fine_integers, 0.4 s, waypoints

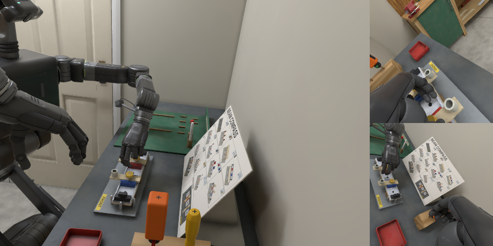R 518 -351 312, 0 0 -100, 64 77 0, 64, tips 14 7 124, 21 86 126, 4 87 126, -13 87 122, -27 89 109. L 483 14 74, -1 0 -100, -9 100 0, 39, tips 18 -18 125, 24 -71 125, 6 -71 125, -10 -40 66, -21 -39 60. Base. Camera 846 -651 593, -23 87 -43, 94 31 11
51806,-35130,31178,10616,29554,21,6426,1443,709,12440,2089,8615,12590,382,8656,12550,-1275,8706,12152,-2707,8897,10891,48272,1437,7437,1406,-31317,30,3858,1758,-1774,12454,2375,-7120,12519,627,-7144,12529,-1003,-4015,6593,-2101,-3892,5954,0,0,0

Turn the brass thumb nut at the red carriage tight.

51828,-35195,31149,10617,29544,10,6488,1480,716,12447,2061,8665,12584,386,8702,12540,-1278,8720,12148,-2748,8904,10896,49351,1999,7437,1326,-31358,51,2560,1065,-2151,12421,2370,-7122,12569,658,-7084,12555,-1006,-3997,6529,-2152,-3904,5903,36,-11,2
